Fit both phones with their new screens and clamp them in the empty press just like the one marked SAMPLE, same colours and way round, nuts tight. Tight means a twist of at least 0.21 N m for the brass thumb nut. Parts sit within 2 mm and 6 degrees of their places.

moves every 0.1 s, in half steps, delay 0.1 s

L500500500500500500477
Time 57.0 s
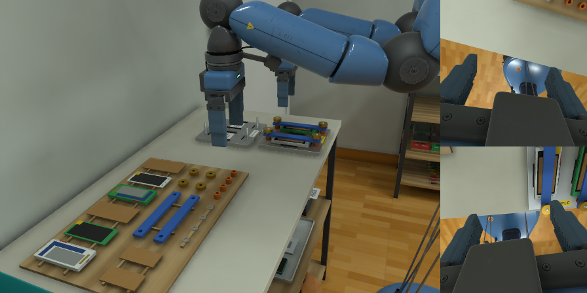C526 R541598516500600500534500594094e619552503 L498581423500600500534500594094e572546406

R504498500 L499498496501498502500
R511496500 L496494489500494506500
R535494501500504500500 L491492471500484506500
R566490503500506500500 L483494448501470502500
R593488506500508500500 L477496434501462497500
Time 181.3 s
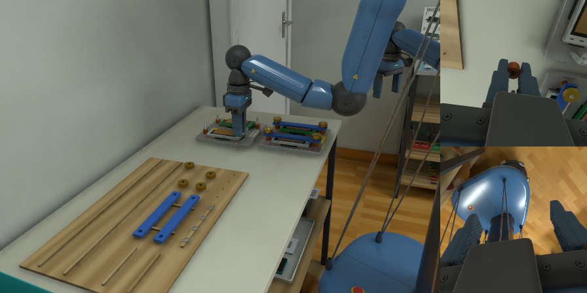C526 R650628601500600500587500550094e687585533 L507625525497600500542501591017e578591495

L527502593501502497500
L517500558501500497500
L508500529
L502500510
hold
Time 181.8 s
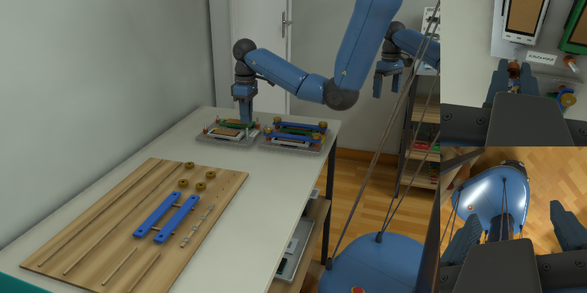C526 R650628601500600500587500550094e687585533 L513626546499600500543500590017e575590502

hold
hold
hold
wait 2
L500510500
L501518502499500498500
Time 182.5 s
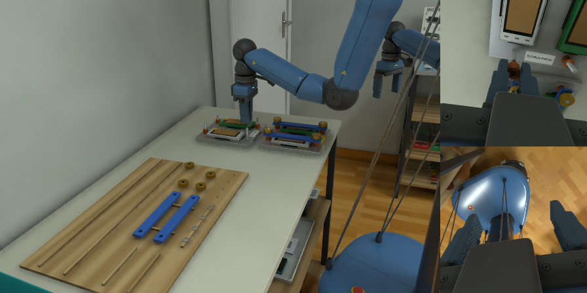C526 R650628601500600500587500550094e687585533 L513626547499600500543500590017e575590502

L501518502
L500516500
L500514500
L500512500
L500518500
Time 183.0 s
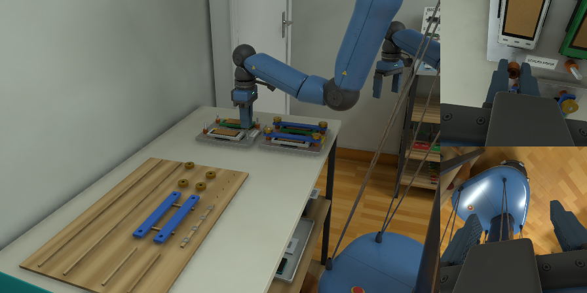C526 R650628601500600500587500550094e687585533 L513630547500600500543500590017e576590501

L500528500
L500534500
L500534500
L500528500
L500518500
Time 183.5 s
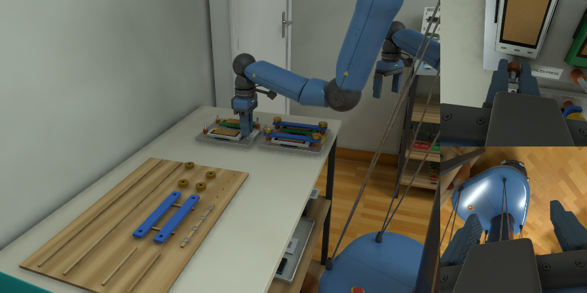C526 R650628601500600500587500550094e687585533 L513638547500600500543500590017e577590501

L500508500
hold
hold
L500500500500500500510
hold
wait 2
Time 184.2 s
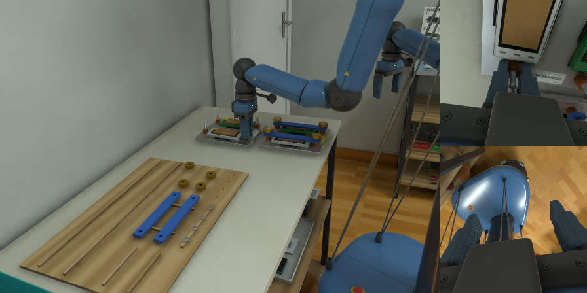C526 R650628601500600500587500550094e687585533 L513640547500600500543500590020e577590500

hold
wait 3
L500482500
L500460500500500500510
L499440496
L496432491500496500500
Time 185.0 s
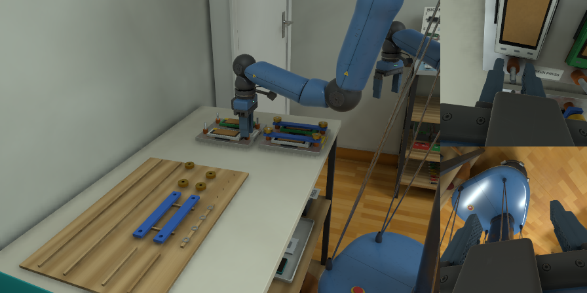C526 R650628601500600500587500550094e687585533 L513636547500600500543500590027e576590501

L484454470500486500500
L467482446500474500500
L449496417500460500500
L436500396500450500500
L432500385499444498500
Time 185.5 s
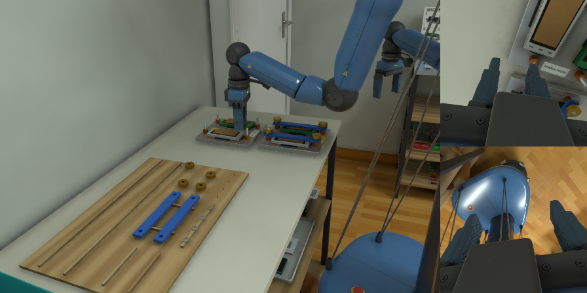C526 R650628601500600500587500550094e687585533 L506626535500600500525500597037e573590499

L430500380497442499500
L427502378498442501500
L427504378498442501500
L428508380498442501500
L428512380498442501500
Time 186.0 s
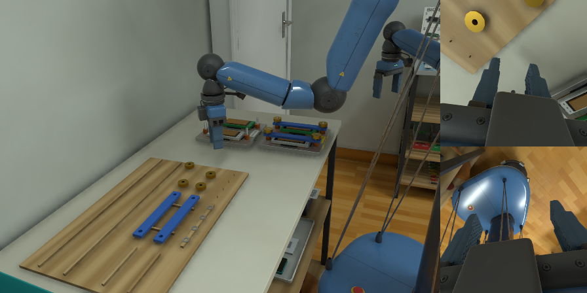C526 R650628601500600500587500550094e687585533 L486627503501600500471500596037e563587492

L427516378499442503500
L427518378499442503500
L428520380498442501500
L429520384498444501500
L437518398498450501500
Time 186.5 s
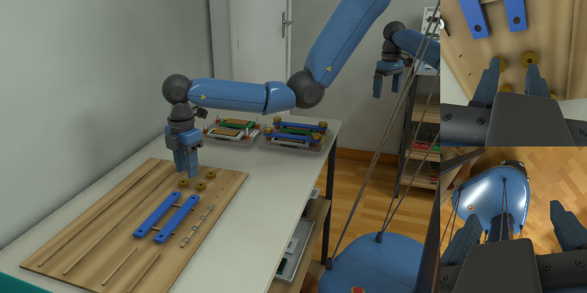C526 R650628601500600500587500550094e687585533 L466631470501600500425500566037e545578481

L450512419499460503500
L469506450499476503500
L484502476500488500500
hold
L497500499
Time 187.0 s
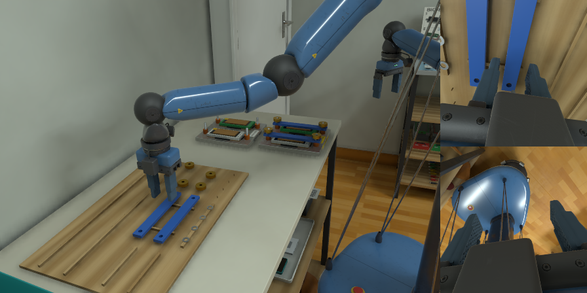C526 R649628601500600500587500550094e687585533 L455635452501600500408501540037e531566472

hold
hold
L500504500
L500512500
L500522500
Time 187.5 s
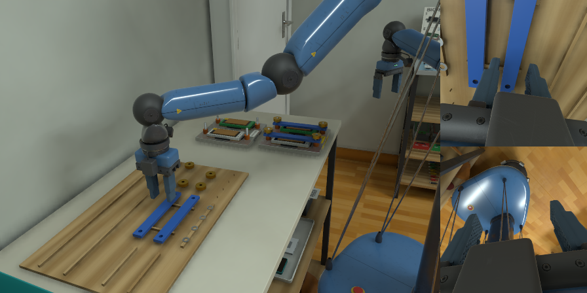C526 R650628601500600500587500550094e687585533 L455635451501600500408500540037e531566472

L502530499
L502526499
L500516500
L498506501499500503500
hold
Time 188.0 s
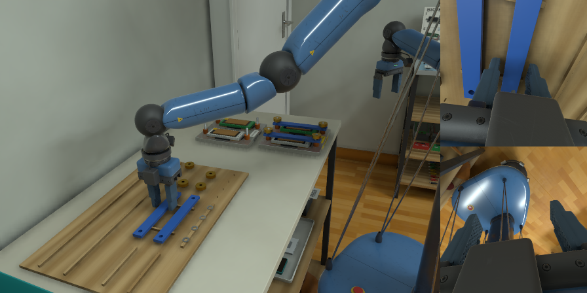C526 R650628601500600500587500550094e687585533 L455641451501600500408501540037e530564471

L502500499500500500500
L500500500500500500477
hold
L500498500
hold
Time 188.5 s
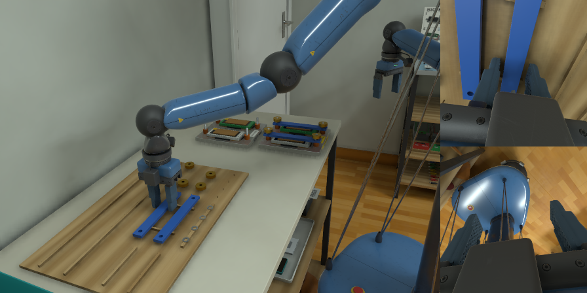C526 R650628601500600500587500550094e687585533 L455642452500600500408500540030e530565472

hold
hold
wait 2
L500482500
L501460502
L507436512500504500500
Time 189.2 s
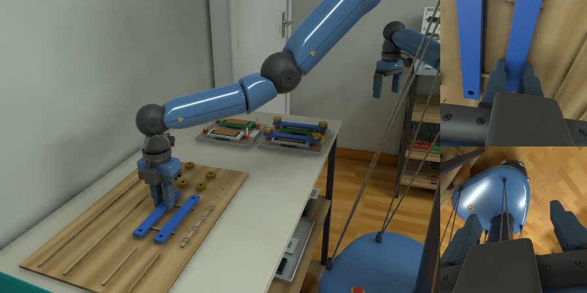C526 R649628601500600500587500550094e687585533 L455640451500600500408500540023e531565472

L513422527500510500500
L526444554499520498500
L537476582501530497500
L546494604502538499500
L553498615500544500500
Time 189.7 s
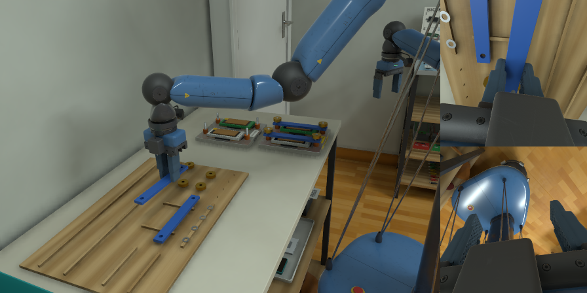C526 R650628601500600500587500550094e687585533 L460626463500600500415500553023e538573478

L554500618499544498500
L554500618499544498500
L555502620502544499500
L554502618502544499500
L554500618502546499500
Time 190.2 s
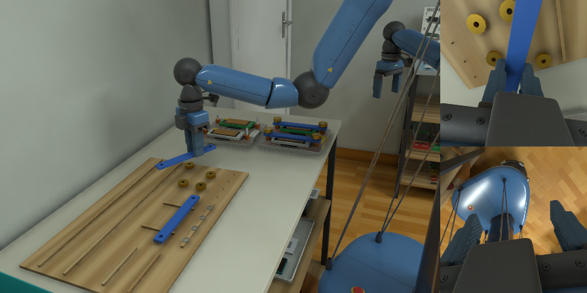C526 R650628601500600500587500550094e687585533 L475626495500600500443500582023e553583491

L555500620500546500500
L555502620500544500500
L554500618502544499500
L554500616501544497500
L552500619502544499500
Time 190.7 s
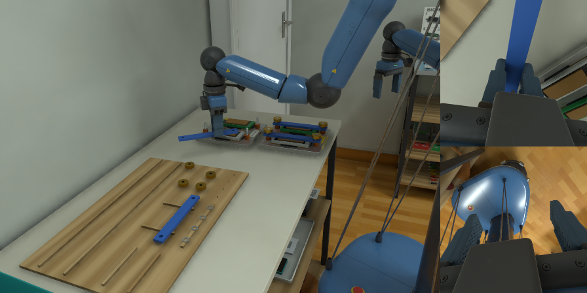C526 R650628601500600500587500550094e687585533 L490626527500600500483500598023e563586500

L552500619502544499500
L554498618500544500500
L552498617500544500500
L549502610502540499500
L540508589502532499500
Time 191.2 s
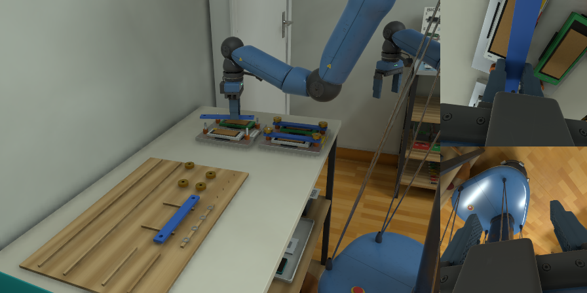C526 R650628601500600500587500550094e687585533 L505626559500600499525501597023e566585511

L531514565502524499500
L515516537502514499500
L506516515500506500500
L501510504
hold
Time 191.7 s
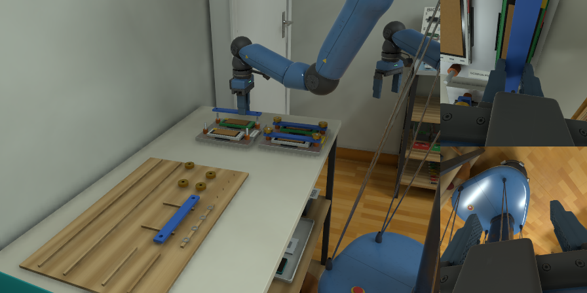C526 R650628601500600500587500550094e687585533 L512629575500600500543500590023e566583518

hold
hold
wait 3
L502502499
L502506499
L501508497
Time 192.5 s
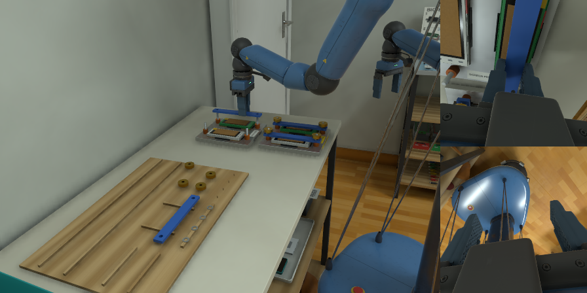C526 R650628601500600500587500550094e687585533 L512630575500600500543500590023e566583517

L499512498
L500522500
L500528500
L500526500
L500518500
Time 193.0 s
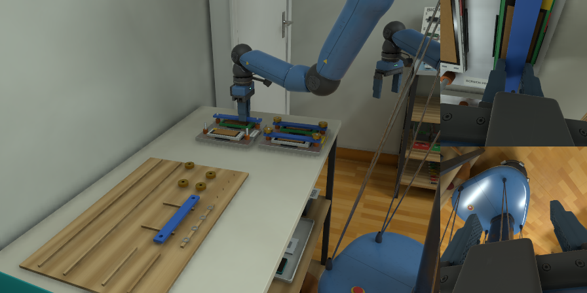C526 R650628601500600500587500550094e687585533 L512636575500600500543500590023e567584517

hold
hold
hold
L500500500500500500510
hold
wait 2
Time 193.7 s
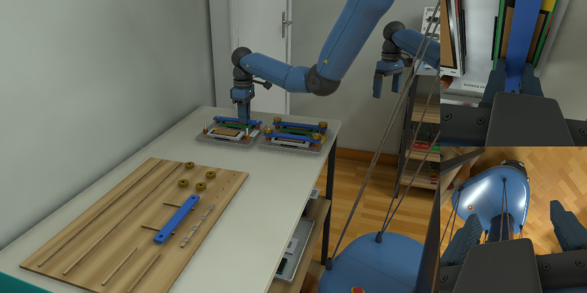C526 R650628601500600500587500550094e687585533 L512638575500600500543500590023e567584517

hold
hold
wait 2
L500482500500500500504
L499466498
L497466486500496500500
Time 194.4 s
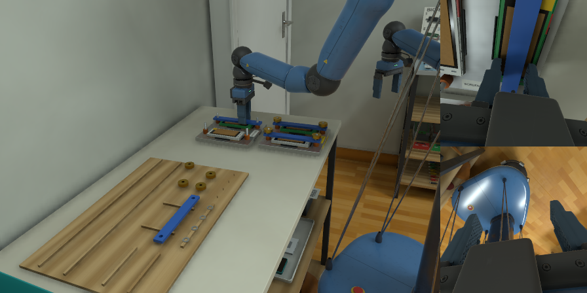C526 R650628601500600500587500550094e687585533 L512636575500600500543500590033e567584517

L492478469500490500500
L480490439500478500500
L467496408500466500500
L460500385500458500500
L456500371500456500500
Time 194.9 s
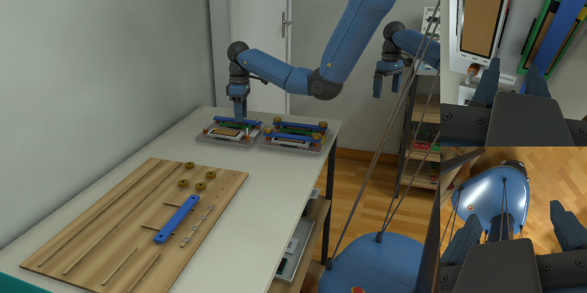C526 R650629601500600500587500550094e687585533 L508631562500600500528500596037e567586511

L456500365500454500500
L455500367500452500500
L455502367498452501500
L452502366498452501500
L452502366498452501500
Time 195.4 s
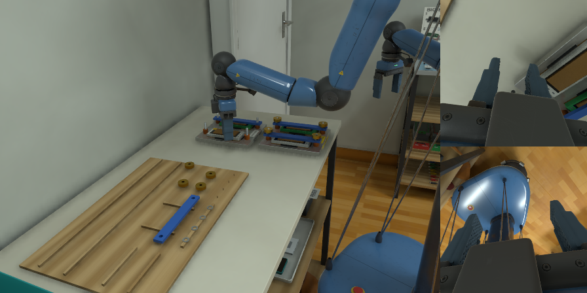C526 R650628601500600500587500550094e687585533 L495631526500600501484499599037e568589498

L454502365498452501500
L454504365498452501500
L452506366498452501500
L452508366500452500500
L452506366500452500500
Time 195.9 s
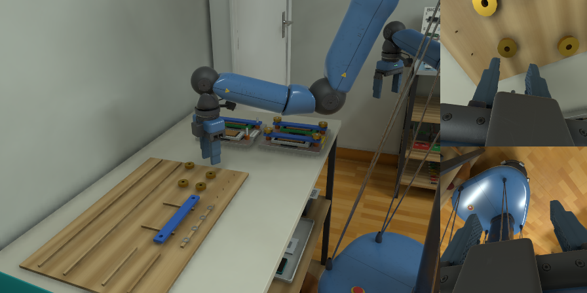C526 R650628601500600500587500550094e687585533 L483632489500600500442500581037e561587488

L452506366498452501500
L454508370498454501500
L461506386498460501500
L468502409498466501500
L479502444498478501500
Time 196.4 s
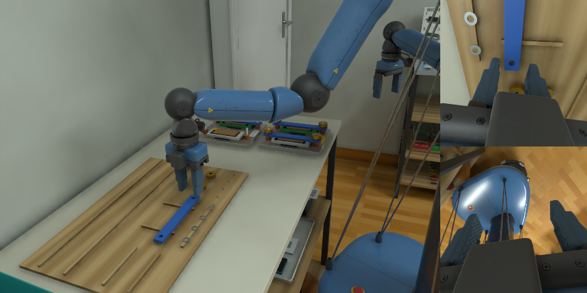C526 R650628601500600500587500550094e687585533 L471634454500600501413500549037e547579475

L489500472498490501500
hold
L497498499
hold
hold
